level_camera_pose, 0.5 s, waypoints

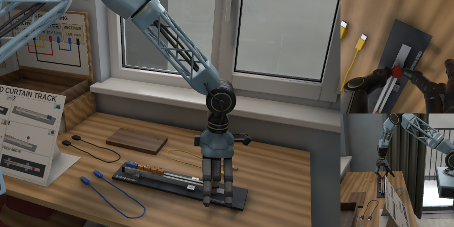R 143 608 835, 0 100 1, -1 1 -100, 19, tips 0 -23 175, 30 109 169, 0 20 177, -30 107 170. Camera 666, 1 42 91, 100 -1 0
R536652459500600501499501400019t500500500i500500500m500500500r500500500

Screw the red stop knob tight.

R536652459500600500463500407004t500512496i500489506m500482493r500489506
